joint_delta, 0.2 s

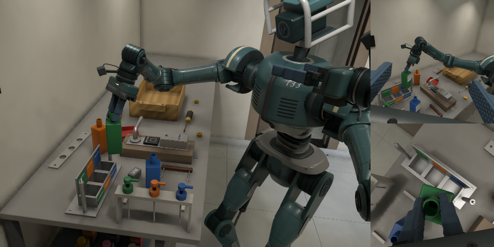R joints 68 43 -40 93 -120 103 27, 572 -285 270, 42 4 -91, 9 -100 0, 21. L joints 66 40 1 95 -54 91 -27, 398 225 554, 5 -100 -7, -99 -4 -14, 110. Torso joints 392. Base. Camera 961 572 748, -56 -68 -47, -79 61 6

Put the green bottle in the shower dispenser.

R547404451382418480568479 B500500500
